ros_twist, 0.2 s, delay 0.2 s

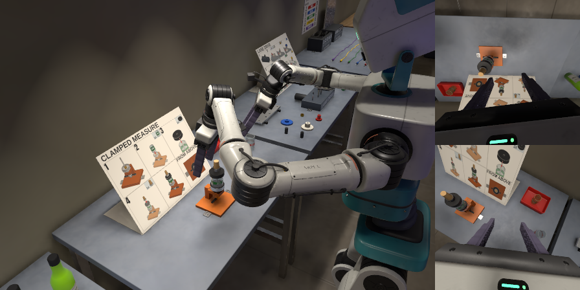R 538 -90 213, 45 14 -88, 30 -96 0, 74. L 545 218 234, 26 -2 -96, -8 100 -4, 80. Base. Camera 64 990 871, 41 -74 -53, -88 -47 -3

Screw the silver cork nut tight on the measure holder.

right_twist: {linear: {x: 0.000, y: 0.000, z: 0.000}, angular: {x: 0.00, y: 0.00, z: 0.00}}
right_gripper: {position: 0.074}
left_twist: {linear: {x: -0.006, y: 0.134, z: -0.001}, angular: {x: -0.11, y: -0.31, z: 0.62}}
left_gripper: {position: 0.080}
cmd_vel: {linear: {x: 0.000, y: 0.000}, angular: {z: 0.00}}
